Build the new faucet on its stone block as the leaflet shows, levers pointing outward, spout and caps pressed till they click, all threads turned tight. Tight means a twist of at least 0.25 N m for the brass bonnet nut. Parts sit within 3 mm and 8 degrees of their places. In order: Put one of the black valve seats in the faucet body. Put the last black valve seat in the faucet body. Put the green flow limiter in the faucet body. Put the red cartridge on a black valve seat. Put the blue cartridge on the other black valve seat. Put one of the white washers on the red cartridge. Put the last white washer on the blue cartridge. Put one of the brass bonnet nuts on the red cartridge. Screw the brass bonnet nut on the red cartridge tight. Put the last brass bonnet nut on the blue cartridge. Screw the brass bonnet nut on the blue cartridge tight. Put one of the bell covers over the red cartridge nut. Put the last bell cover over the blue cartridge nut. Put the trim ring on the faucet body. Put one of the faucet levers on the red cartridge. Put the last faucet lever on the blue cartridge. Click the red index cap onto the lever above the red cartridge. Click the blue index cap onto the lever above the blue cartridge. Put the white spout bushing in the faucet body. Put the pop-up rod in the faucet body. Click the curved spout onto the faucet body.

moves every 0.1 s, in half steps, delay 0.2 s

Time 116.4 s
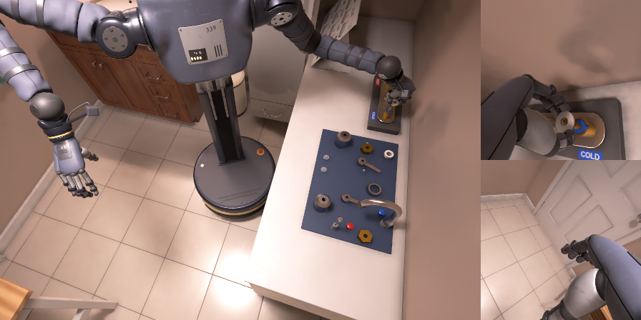C561 R377675336500600500522500402096t515488623i521606624m504606625r487607622l472604602e334578411 L635721430499600504402500478024t515474624i524435625m507434625r489457555l478458551e551682477

L500506502
L500506502
hold
L500502500
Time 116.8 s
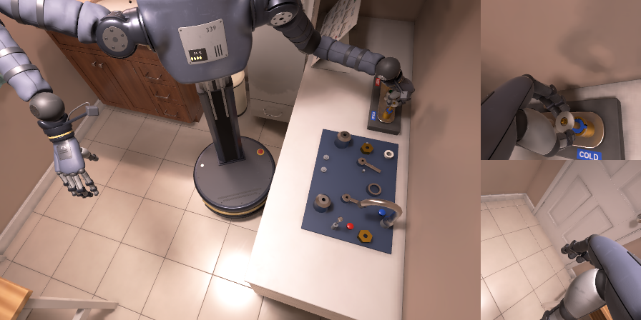C561 R377675336500600500522500402096t515488623i521606624m504606625r487607622l472604602e334578411 L635722430499600504402500478024t515474624i524435625m507434625r489457555l478458551e551682477

hold
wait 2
L500506500
L500514502t500486496i499508498
L500520502
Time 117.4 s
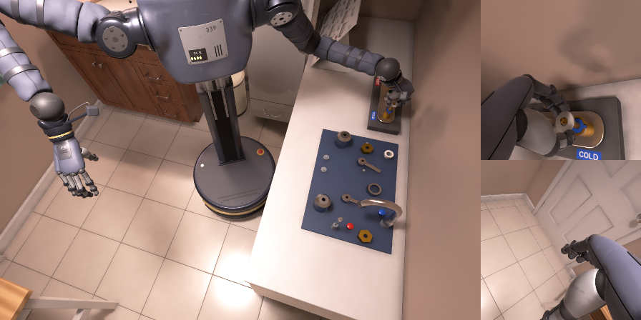C561 R377675336500600500522500402096t515488623i521606624m504606625r487607622l472604602e334578411 L635723430499600504402500478024t515474624i524435625m507434625r489457555l478458551e551682477

L500522502
L500524502
L500526502
L500526500
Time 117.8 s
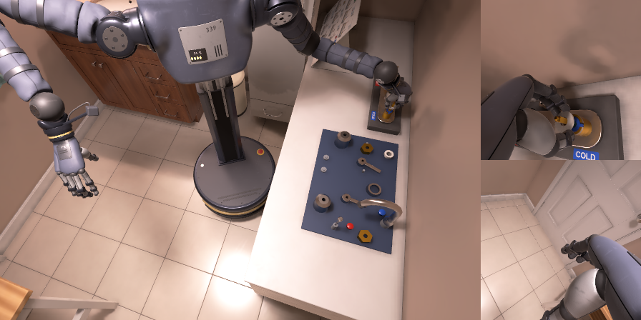C561 R377675336500600500522500402096t515488623i521606624m504606625r487607622l472604602e334578411 L635727430499600504402500478024t514473624i524435625m507434625r489457555l478458551e550683477

L500522500t502490498i499506499m500504499
L500514500t501497500i500502500m500502500
L498506500t500501500i500499500m500499500
Lt499501500i500498500m500497501
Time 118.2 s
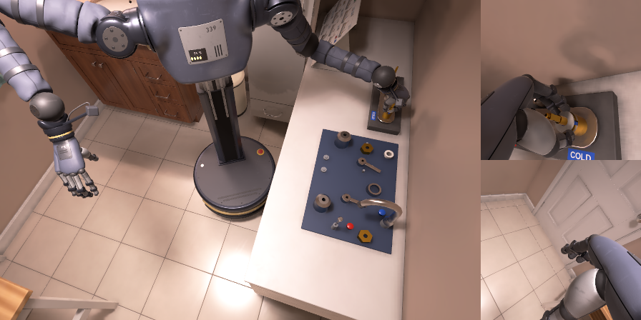C561 R377675336500600500522500402096t515488623i521606624m504606625r487607622l472604602e334578411 L635732431499600504402500478024t515474624i524434626m506434625r489457555l478458551e549684476

Lt499503499i500497499m500496500
Lt500504500i500496500m500495501
Lt500503500m500494501
Li500496500r500501501l500500501
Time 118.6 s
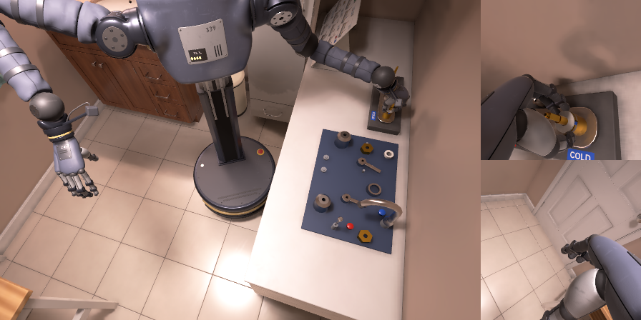C561 R377675336500600500522500402096t515488623i521606624m504606625r487607622l472604602e334578411 L635732431499600504402500478029t514476624i524432625m506433624r489457555l478458551e549684476

Li499498500m500499500r500502504l501502504
Lr501503505l500501503
Lr500502506l500501504
hold
